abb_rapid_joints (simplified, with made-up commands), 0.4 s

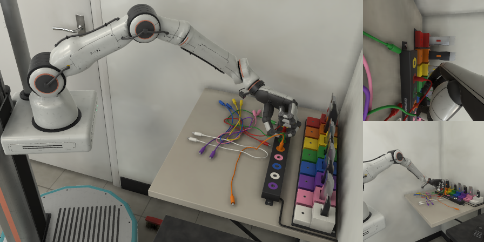R joints -7 58 68 109 -57 -111, 866 -116 55, -1 -80 -60, 100 -6 7, 0, tips 24 53 155, 26 78 157, 9 64 89, -14 61 79, -32 59 72. Torso joints 525. Base. Camera 392 -1119 919, 8 79 -61, 100 -9 2
MoveAbsJ [-7.3,57.9,68.0,109.2,-56.7,-110.6], v10, fine, tool0;
g_MoveTo 0.0;
Set_thumb [23.8,52.5,154.6];
Set_index [26.4,78.5,157.0];
Set_middle [9.2,63.9,89.1];
Set_ring [-14.3,61.0,79.1];
Set_little [-31.6,59.1,72.3];
Set_torso [524.8];
Set_base [0.0,0.0,0.0];

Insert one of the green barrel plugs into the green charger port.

MoveAbsJ [-7.8,58.7,67.1,109.8,-57.3,-110.6], v20, fine, tool0;
Set_thumb [25.9,67.4,146.8];
Set_index [28.3,64.4,148.9];
Set_middle [9.2,63.2,89.2];
Set_ring [-14.4,61.3,78.7];
Set_little [-30.4,59.0,73.1];
